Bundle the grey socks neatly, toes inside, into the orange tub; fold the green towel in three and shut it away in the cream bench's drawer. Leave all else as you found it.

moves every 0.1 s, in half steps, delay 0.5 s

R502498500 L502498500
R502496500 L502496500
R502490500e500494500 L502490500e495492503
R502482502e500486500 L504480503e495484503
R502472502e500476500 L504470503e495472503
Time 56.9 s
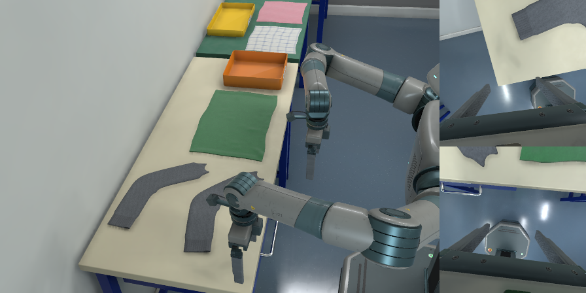C540 R564768543500600500530500596128e580711625 L501755437500600500530500596128e572675390

R504464503e500468500 L504460503e495464503
R504454501e500458500 L502452500e495456503
R502446500e500452500 L502444500e495450503
R502438500e500446498 L502436500e497446506
R502438500e500446498 L504438503e497448506
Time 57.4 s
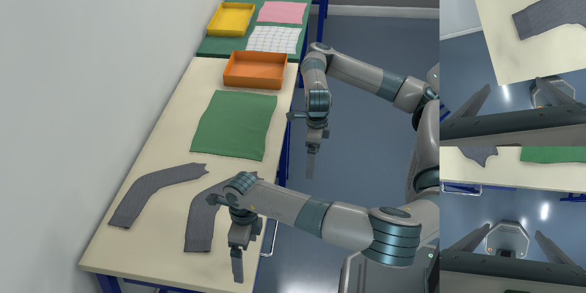C540 R564767543500600500530500596128e580709625 L501754437500600500530500596128e572674390

R504444501e500450500 L504444503e495452505
R502448500e500454500 L504448501e495452503
R502448500e500454500 L502448500e495452503
R502450502e498456500 L502450500e495452503
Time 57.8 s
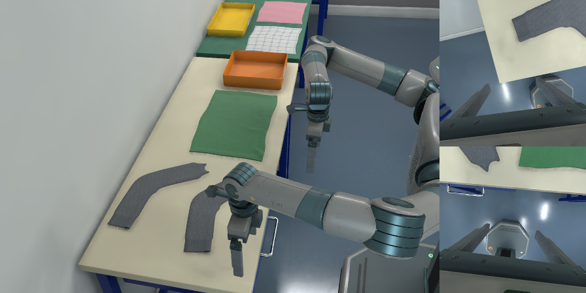C540 R564759543500600500530500596128e580702625 L501746437500600500530500596128e572667390

R504450503e500454500 L502448502e493452503
R504448503e500452500 L504446503e495450503
R502448500e500452500 L504446501e495450503
R502450500e498454500 L504450501e495452503
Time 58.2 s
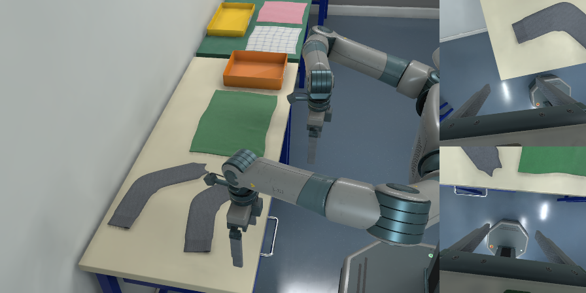C540 R564749543500600500530500596128e580692625 L501736437500600500530500595128e572658391

R502448500e498452500 L502448500e495450503
R504450501e500452500 L502448502e493450503
R504446503e500450500 L502444502e495448505
R504448503e500452500 L504446503e495450503
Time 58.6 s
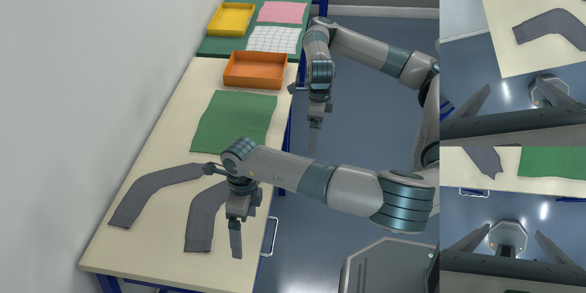C540 R564740543500600500530500596128e580684625 L501727437500600500530500596128e572649391

R502448502e500454500 L504448501e495450503
R502448500e498452500 L504446501e495450503
R502446500e498452500 L504446501e495450503
R502448500e498452500 L502446502e495450503
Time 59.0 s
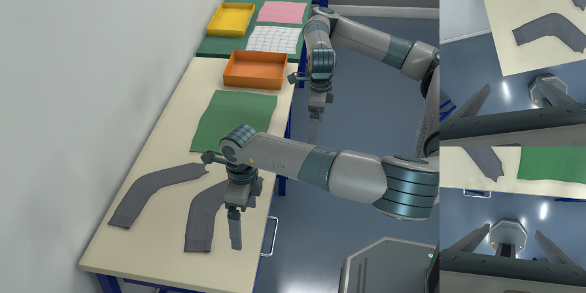C540 R564731543500600500530500596128e580675625 L501718437500600500530500596128e572640391

R504448501e500452500 L504446503e493450505
R504448503e500452500 L504446503e495450505
R504450503e500454500 L504450501e495452505
R502452502e500456500 L502452500e495454503
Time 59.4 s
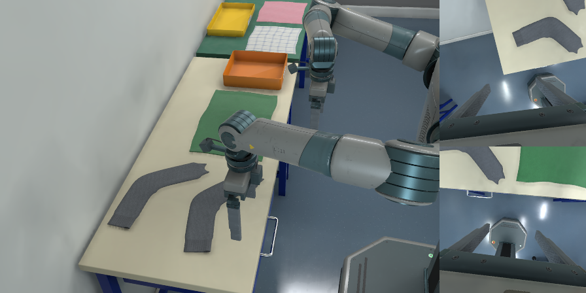C540 R564722543500600500530500596128e580666625 L501709437500600500530500596128e572631391

R502452500e498456500 L502452500e493454503
R502448500e498452500 L502446502e493450503
R504446501e498450500 L504444503e495448503
R504444501e500450500 L504444503e495448505
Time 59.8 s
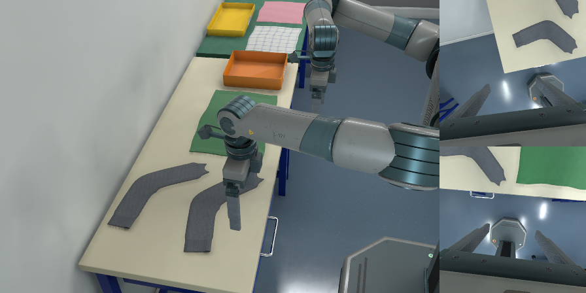C540 R564713543500600500530500596128e580656625 L501700437500600500530500596128e572622391

R504448503e500454500 L504448501e495450505
R504452503e500456500 L504450501e495452505
R504458503e498458500 L504456501e493456503
R502464500e498462500 L504462503e492458503
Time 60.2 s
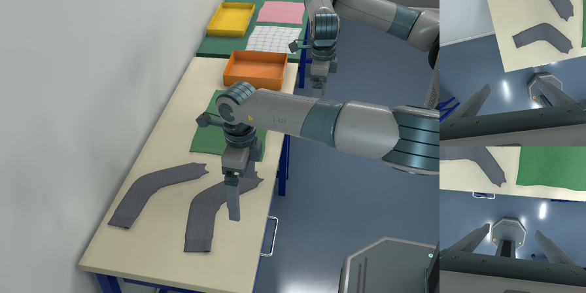C540 R564705543500600500530500596128e580648625 L501692437500600500530500596128e572613391

R502472500e498472500 L504472503e492468503
R502482500 L502482502
R504492503
L502494500
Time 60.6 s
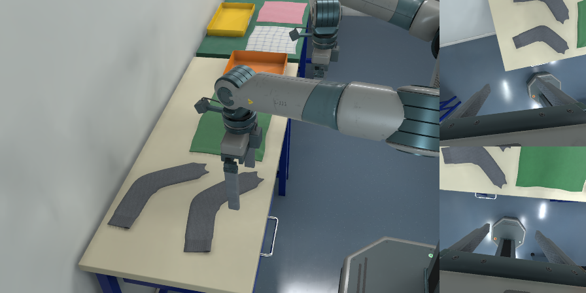C540 R564696543500600500530500596128e580639625 L501682437500600500530500596128e572604391

hold
hold
hold
hold
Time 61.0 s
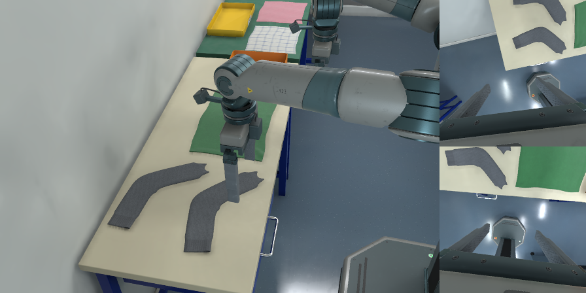C540 R564691543500600500530500596128e580633625 L501678437500600500530500596128e572598390

B504502501
B512506502
B521512503
B529516505
B537520506
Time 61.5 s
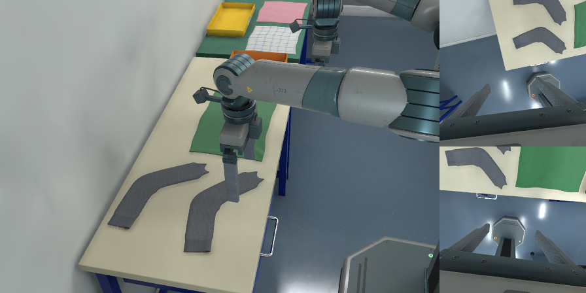C540 R564690543500600500530500596128e580633625 L501677437500600500530500596128e572598390

B543523507
B547526508
B550527508
B551528508
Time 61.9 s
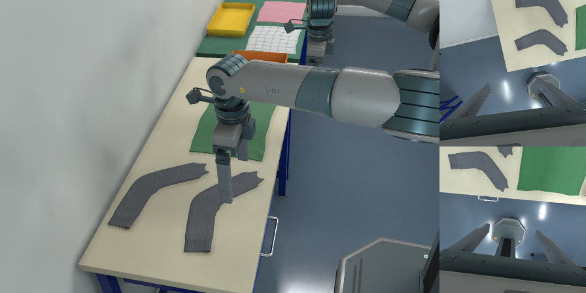C540 R557690541500600500529500596128e574633624 L495676435500600500529500596128e567598389

B549527509
B547526508
B544524507
B538521506
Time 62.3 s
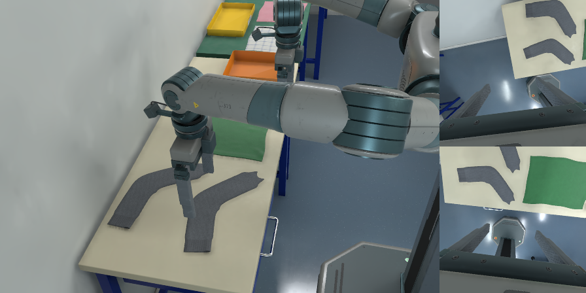C540 R534690534500600500527500596128e551633618 L475677426500600500527500596128e549598383

B530516506
B523512504
B514508502
hold
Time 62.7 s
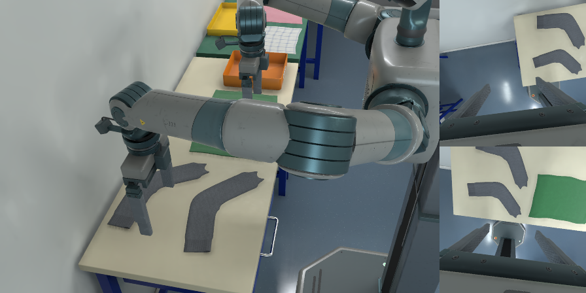C540 R510690525500600500524500597128e525633610 L453677416500600500524500597128e529598374

hold
hold
hold
hold
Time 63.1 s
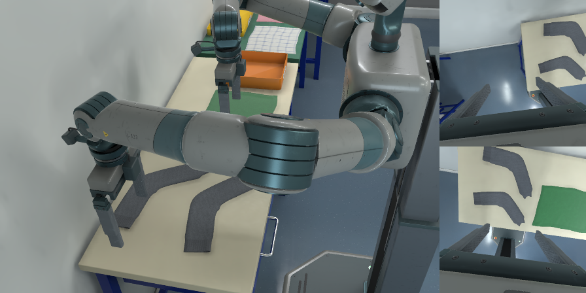C540 R496690520500600500523500597128e507633604 L440677410500600500523500597128e516598369

hold
hold
hold
hold
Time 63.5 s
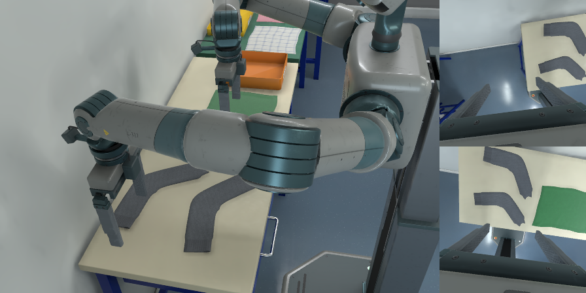C540 R496690520500600500523500597128e506633604 L441677410500600500523500597128e515598368

hold
hold
hold
hold
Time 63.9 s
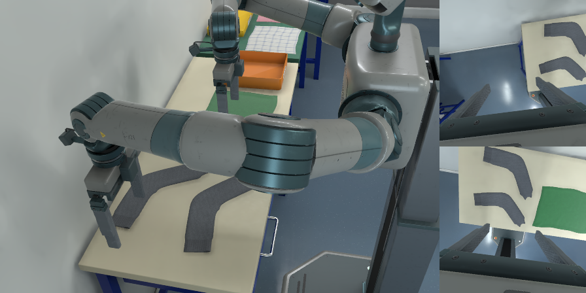C540 R495691520500600500523500597128e506633603 L440677410500600500523500597128e514598369

L504496501
L506494499
L507494495502498500500
L506494489504496501500
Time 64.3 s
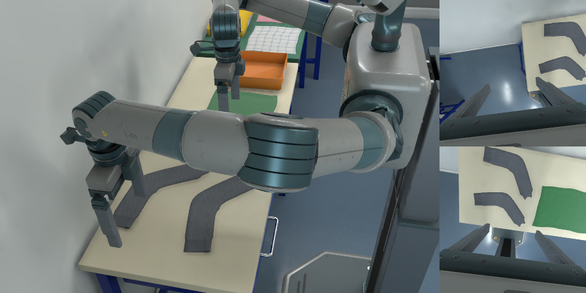C540 R496690520500600500523500597128e506633604 L440677410500600500523500597128e514598369

L507492483504494503500e510502489
L509490479506494503500e516500488
L511488477506492503500e518500486
L512488473508490503500e519506483
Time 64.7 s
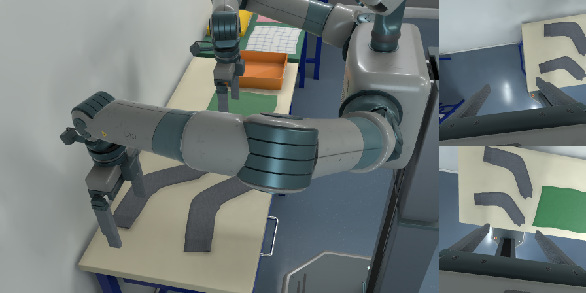C540 R496690520500600500523500597128e506633604 L440677410500600500523500597128e514598368

L512488471510490503500e523508479
L515490468512490502500e528510476
L515490466512488502500e530512472
L517490464514488502500e533514470
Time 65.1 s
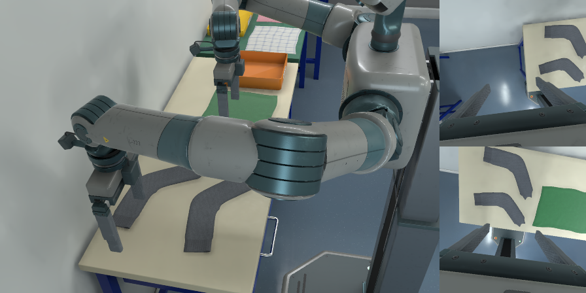C540 R495690520500600500523500597128e506633604 L441676407499600503520497598128e517598366

L518492462514486504500e535518469
L520494462516486504500e537522467
L519496464518486503500e537528465
L519498466520488503500e537532465
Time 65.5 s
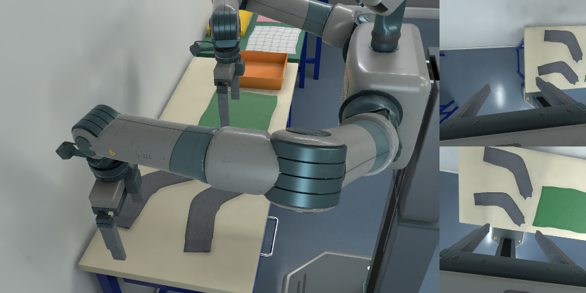C540 R496690520500600500523500597128e506633604 L443674401497599510514491599128e522599361

L519502468522488503500e537536465
L518504472524488503500e537540465
L519508479526486504500e535546465
L518510484526488504500e533552464
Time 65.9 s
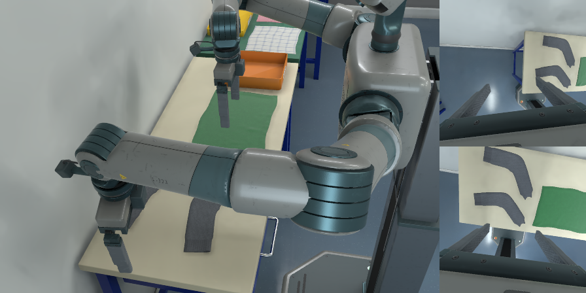C540 R496690520500600500523500597128e506633604 L446673394494598519505482598128e530603355

L516514490528490504500e529556468
L513516496528492504500e520560471
L508518501530492502500e520564473
L505518509530492502500
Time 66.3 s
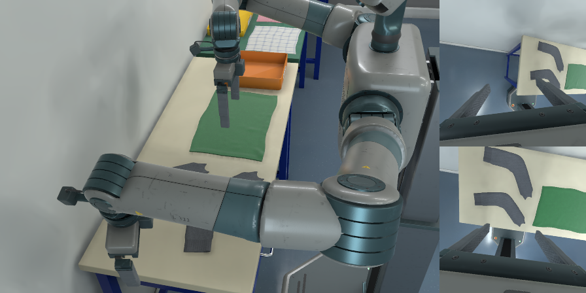C540 R496690520500600500523500597128e506633604 L448674388490594532499468595128e538609348

L503518519532494503500
L500518526532496503500
L495516536532500503500e496580485
L492514543532502503500e483584489
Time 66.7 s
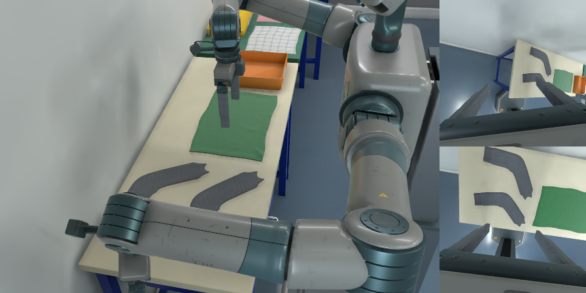C540 R496690520500600500523500597128e506633604 L450677386485587547494452587128e544620341

L488512553532502503500e479588493
L485510559532504503500e472582498
L482504566532506503500e465580503
L481500574530508504500e458576508
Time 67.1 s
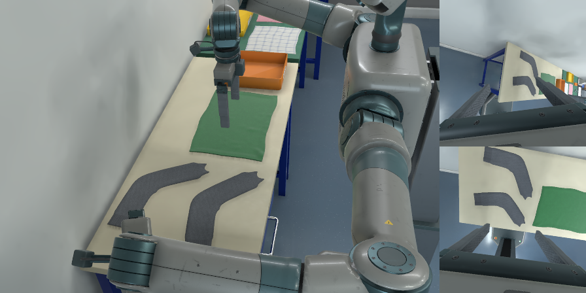C540 R496690520500600500523500597128e506633604 L450681389482576563492435576128e547631337

Re499502496 L478502580528510502500e452574513
L478514584522512499500e441572520
L473536591513514496500e423574531
L470568599501518492500e403576544
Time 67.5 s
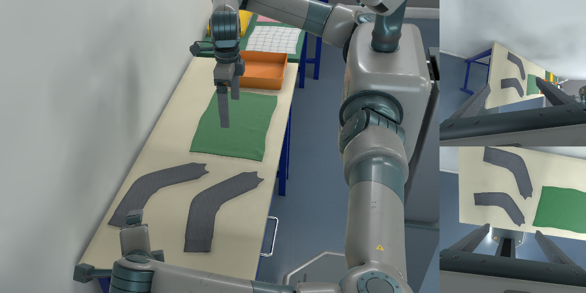C540 R496690520500600500523500597128e506633604 L447683398482562577494422562128e545644336

L470594595489520490500e401570552
L472606593479520489500e396562562
L475606589473520490500e397552568
L475598587469520493500e396538574
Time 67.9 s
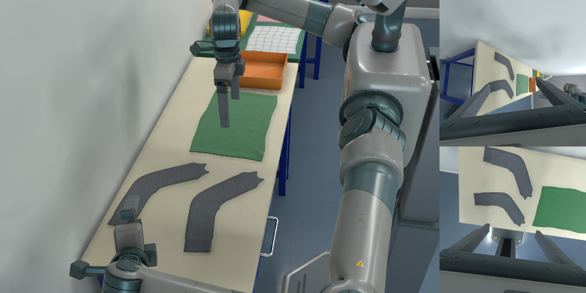C540 R496690520500600500523500597128e506633604 L443685411487549586497413549128e538656337

L475588585466522495500e397528580
L476576583464520497500e401520585
L476566581462520498500e406510587
L475556575461518502500e410498588
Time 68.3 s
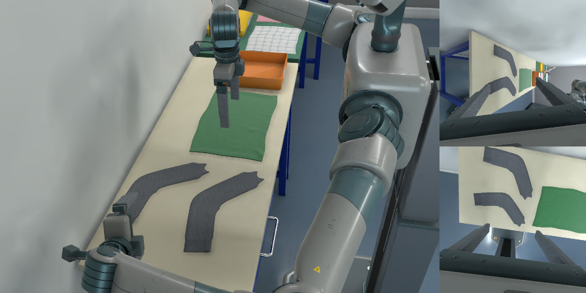C540 R495690520500600500523500597128e506633604 L437702428501555584498416555128e521669346

L474546569461516504500e419492587
L471536560462516509500e425486586
L472528557462514509500e431482587
L470520550462512511500e437476584
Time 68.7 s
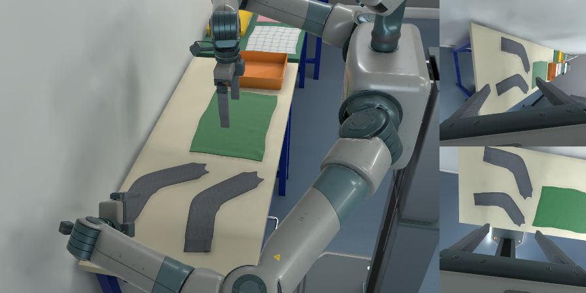C540 R496690520500600500523500597128e506633604 L432718443513570570504429570128e503674359

L469510546464512511500
L468502540466510513500
L469496534468508514500
L471492530470508514500
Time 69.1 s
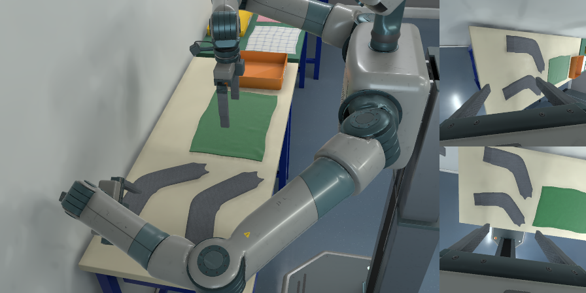C540 R496690520500600500523500597128e506633604 L427726455518585550514447584128e489674374

L472490526472506514500e466468566
L474486523476506515500
L475484521478504513500
L477482517480504511500
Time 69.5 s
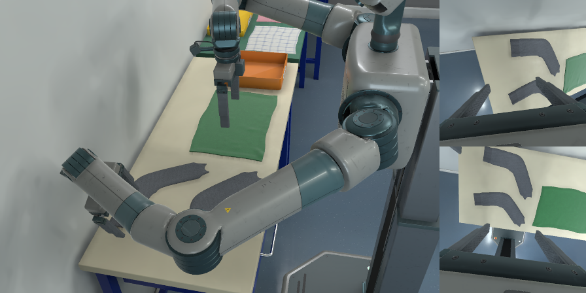C540 R496690520500600500523500597128e506633603 L421728463515594529523468592128e479669388

L482484514482504510500
L486484512486502510500
L491488509489502508500
L493490507
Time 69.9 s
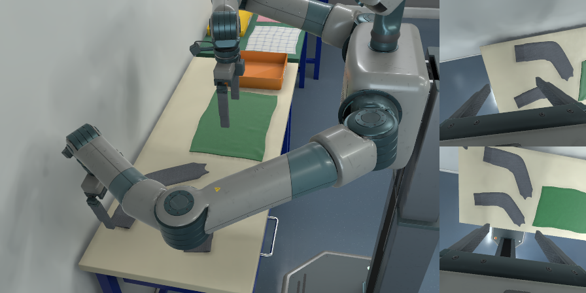C540 R496690520500600500523500597128e506633603 L416727467508599513528485595128e473664399

L497492504495502503500
hold
L502496502
hold
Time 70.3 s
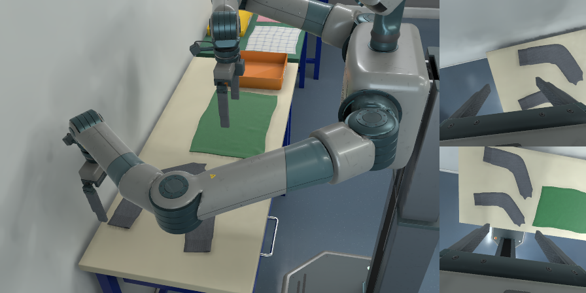C540 R496690520500600500523500597128e506633603 L412725469502600503531497595128e470660406

hold
hold
hold
hold
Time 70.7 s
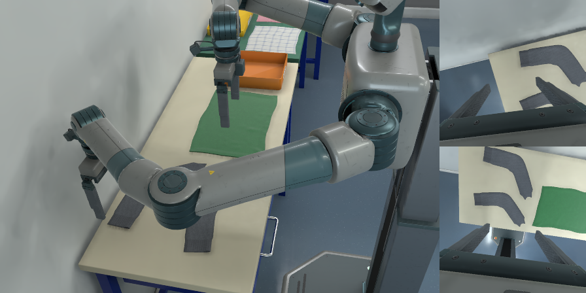C540 R496690520500600500523500597128e506633603 L411724470500600500531500595128e470659408

L506496503
L508496503
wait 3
R474542525500526500460 L490516525500500500460
R446584549500554500460 L479536549500500500460
